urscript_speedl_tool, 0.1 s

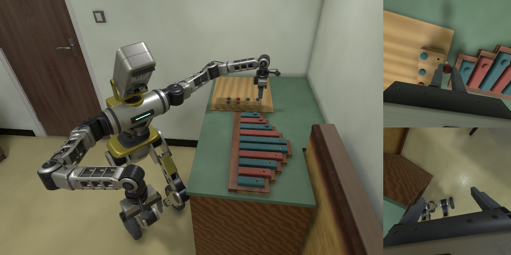R -212 753 502, 0 100 0, -80 0 -61, 110. L 350 753 1288, 0 100 0, -16 0 -99, 20. Base. Camera 1652, -4 60 80, 100 7 0

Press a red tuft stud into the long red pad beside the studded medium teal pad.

speedl(in_tool([0.000, 0.000, 0.000, 0.00, 0.00, 0.00]), a=5) # right
rq_move(0) # right
speedl(in_tool([0.053, 0.225, -0.003, 0.00, 0.02, 0.03]), a=5) # left
rq_move(255) # left
set_base([0.000, 0.000, 0.00])
